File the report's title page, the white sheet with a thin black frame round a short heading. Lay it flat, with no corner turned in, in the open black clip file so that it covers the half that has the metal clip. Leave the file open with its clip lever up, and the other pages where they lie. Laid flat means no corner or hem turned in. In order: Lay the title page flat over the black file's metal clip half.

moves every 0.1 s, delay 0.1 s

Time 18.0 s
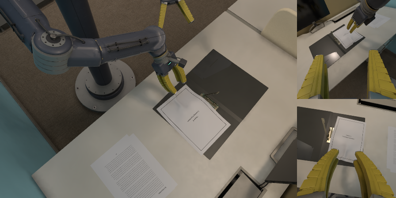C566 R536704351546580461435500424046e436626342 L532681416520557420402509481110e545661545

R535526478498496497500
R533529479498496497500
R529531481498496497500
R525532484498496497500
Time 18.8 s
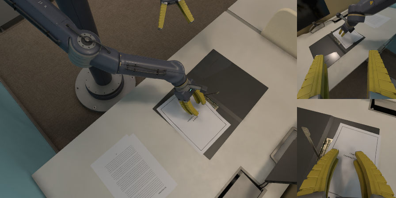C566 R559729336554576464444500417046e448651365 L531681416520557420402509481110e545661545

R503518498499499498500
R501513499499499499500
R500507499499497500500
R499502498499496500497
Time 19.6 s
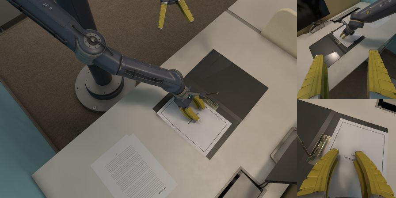C566 R559736334558574467451500413043e448655368 L532681417520556420402509482110e545661545

R499502499500500500504
R499502499500500500490
R499502500500500500490
R499502500500500500490
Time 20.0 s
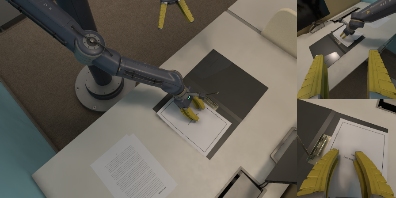C566 R559736334558574467451500413047e447655368 L531681416520556420402509482110e545661545

R500502500500500500496
hold
R499502500
hold
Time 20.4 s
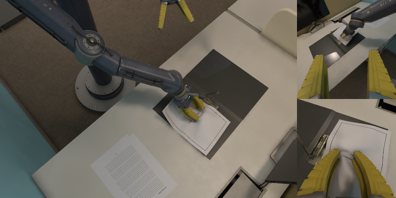C566 R559736334559574467451500413038e447655368 L531681416520556420402509482110e545661545

hold
hold
hold
hold
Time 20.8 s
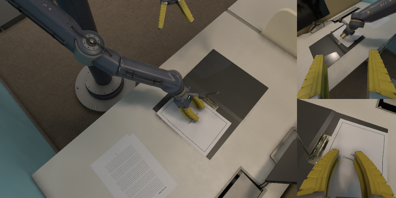C566 R559736334559574467451500413044e447655368 L531681416520556420402509482110e545661545

hold
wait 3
R501502502500501500500
R503502504
R503502505500501500500
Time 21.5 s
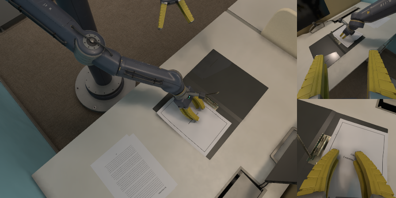C566 R560736335558574467451500413044e448655369 L531681416520556420402509482110e545661545

R503502505
R503502506500501500500
R504502507500502500500
R502501504
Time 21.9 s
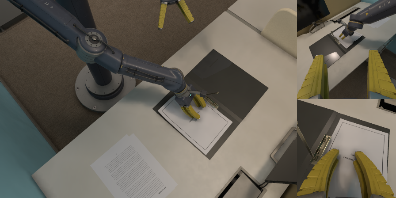C566 R561736337558574466449500414044e450656372 L531681416520556420402509482110e545661545

R500500501
R500499500
hold
R500500500
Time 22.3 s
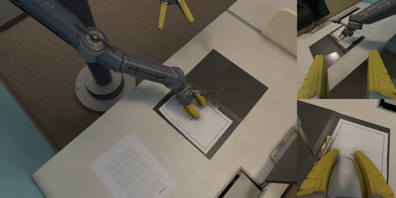C566 R561735338558574466449500414044e450655372 L532681417520557420402509482110e545661545

hold
hold
hold
R498491501
R494480503500500500503
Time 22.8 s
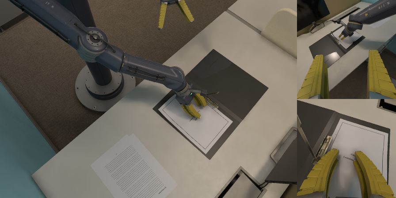C566 R561735338558574466449500414044e449654369 L532681416520556420402509482110e545661545

R489472505
R485469509501500501504e484470462
R480466512
R475464514500499500505
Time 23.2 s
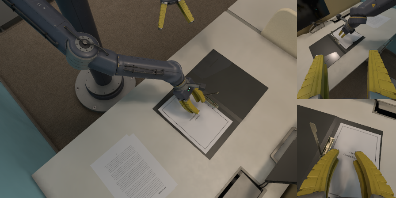C566 R556723341558574465449500414045e442642353 L532681416520556420402509482110e545661545

R471465515
R470466516501500501500
R470469517
R471473516e485473481
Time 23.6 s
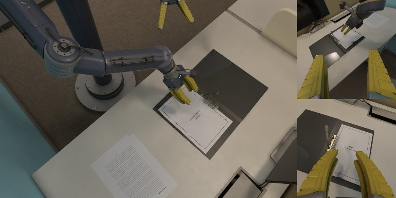C566 R543707348558574466449500414050e432630340 L532681416520556420402509482110e545661545

R475478514e488477486
R480483512e491482490
R488491507
hold
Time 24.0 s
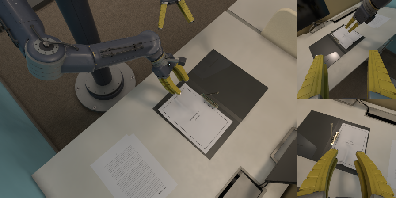C566 R533699353558574466449500414050e428623335 L531681416520556420402509482110e545661545

hold
hold
hold
hold
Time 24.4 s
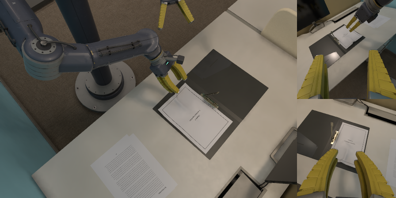C566 R533699353557575466449500414050e428622336 L531681416520556420402509482110e545661545

hold
hold
hold
hold
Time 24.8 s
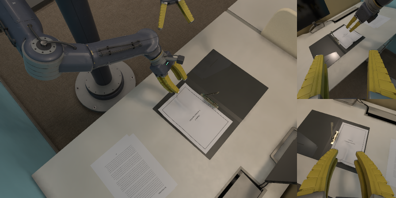C566 R533699353557575466449500414050e428622336 L531681416520556420402509482110e545661545

hold
hold
hold
hold
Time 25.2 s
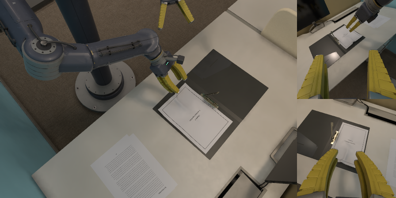C566 R533699353557575466449500414050e428622336 L531681416520556420402509482110e545661545

done
